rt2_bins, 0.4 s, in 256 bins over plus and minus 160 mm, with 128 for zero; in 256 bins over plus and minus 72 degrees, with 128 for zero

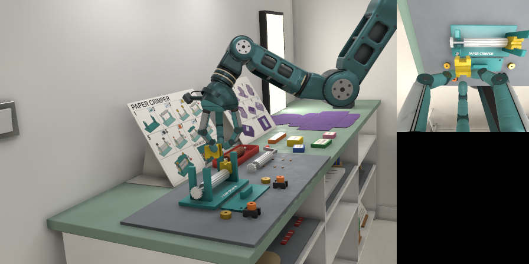R 563 44 1034, 1 -1 -100, -83 -56 0, 22, tips 0 -23 152, 21 12 152, -10 6 148. Base. Camera 560 1089 1277, 6 -98 -19, -100 -4 -7

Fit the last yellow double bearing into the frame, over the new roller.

0 154 124 125 128 128 128 242 128 128 128 128 128 128 128 128 128 128 128 128
